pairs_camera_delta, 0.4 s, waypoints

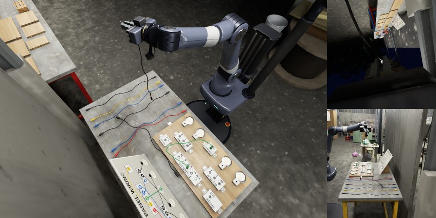R -150 -332 665, -74 -46 49, -65 65 -39, 10. Base. Camera 1008, 3 -50 -87

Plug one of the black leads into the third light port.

grip=-10 | base forward=+0 left=+0 turn_left=+0.0
